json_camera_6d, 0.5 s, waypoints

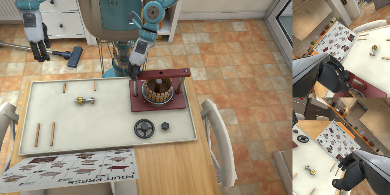R -341 -158 714, -7 48 88, 9 88 -47, 39, tips 15 20 124, 22 74 126, 4 73 125. L -38 -103 800, -7 48 88, 35 -81 47, 40, tips 15 -19 125, 21 -74 125, 4 -74 126. Base. Camera 860, 6 -48 -88
{"right": {"position": [-0.341, -0.158, 0.714], "rotation": [0.993, -0.051, 0.102, 0.093, 0.877, -0.471], "gripper": 0.039, "thumb": [0.015, 0.020, 0.124], "index": [0.022, 0.074, 0.126], "middle": [0.004, 0.073, 0.125]}, "left": {"position": [-0.038, -0.103, 0.800], "rotation": [-0.933, -0.342, 0.116, 0.355, -0.808, 0.470], "gripper": 0.040, "thumb": [0.015, -0.019, 0.125], "index": [0.021, -0.074, 0.125], "middle": [0.004, -0.074, 0.126]}, "base": [0.000, 0.000, 0.000]}

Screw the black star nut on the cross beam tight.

{"right": {"position": [-0.342, -0.159, 0.713], "rotation": [0.994, -0.050, 0.100, 0.091, 0.877, -0.472], "gripper": 0.039, "thumb": [0.015, 0.019, 0.124], "index": [0.021, 0.074, 0.126], "middle": [0.004, 0.073, 0.125]}, "left": {"position": [-0.038, -0.101, 0.798], "rotation": [-0.836, 0.452, -0.311, -0.544, -0.754, 0.369], "gripper": 0.040, "thumb": [0.015, -0.019, 0.125], "index": [0.021, -0.075, 0.125], "middle": [0.004, -0.074, 0.126]}, "base": [0.000, 0.000, 0.000]}
